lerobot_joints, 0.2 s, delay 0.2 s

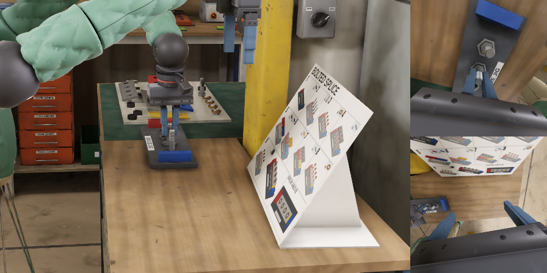R joints 161 73 -134 87 -73 116 -169, 605 -712 332, 0 0 -100, 0 -100 0, 110. L joints 131 -10 -114 94 -47 63 -7, 555 -344 59, 0 1 -100, -100 2 0, 15. Torso joints 479. Camera 164 -1978 581, 27 91 -30, 96 -28 3
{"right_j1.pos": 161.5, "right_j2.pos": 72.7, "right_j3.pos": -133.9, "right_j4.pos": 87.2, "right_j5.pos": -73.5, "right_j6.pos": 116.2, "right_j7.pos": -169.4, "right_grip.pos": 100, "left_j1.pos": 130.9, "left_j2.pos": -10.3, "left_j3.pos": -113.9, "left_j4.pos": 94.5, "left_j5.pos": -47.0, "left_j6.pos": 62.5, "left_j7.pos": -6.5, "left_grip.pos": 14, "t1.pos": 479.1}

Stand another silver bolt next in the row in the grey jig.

{"right_j1.pos": 161.5, "right_j2.pos": 72.7, "right_j3.pos": -133.9, "right_j4.pos": 87.2, "right_j5.pos": -73.5, "right_j6.pos": 116.2, "right_j7.pos": -169.4, "right_grip.pos": 100, "left_j1.pos": 130.8, "left_j2.pos": -10.4, "left_j3.pos": -113.9, "left_j4.pos": 94.3, "left_j5.pos": -47.0, "left_j6.pos": 62.7, "left_j7.pos": -6.6, "left_grip.pos": 29, "t1.pos": 479.1}
